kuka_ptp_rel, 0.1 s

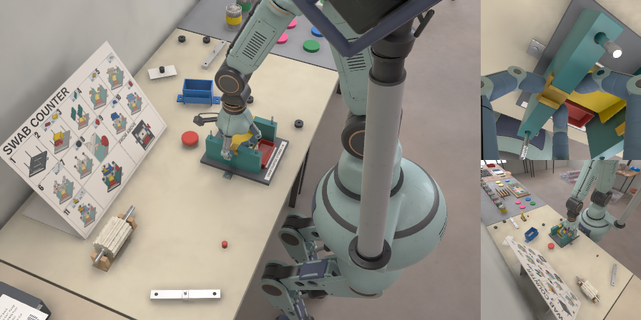R joints -3 7 138 0 26 92, 284 21 69, -2 1 -100, 2 -100 -1, 32, tips 0 -26 132, 20 11 132, -21 11 132. Torso joints 208. Base. Camera -32 784 1013, 23 -60 -77, -92 -39 2

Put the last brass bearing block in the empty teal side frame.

PTP_REL {A1 -0.03, A2 -0.13, A3 -0.01, A4 -0.02, A5 0.14, A6 0.05}
GRIP(18.0)
SET_thumb({thumb_x 0.0, thumb_y -2.0, thumb_z 2.0})
SET_index({index_x 1.0, index_y 3.0, index_z 2.0})
SET_middle({middle_x -2.0, middle_y 3.0, middle_z 2.0})
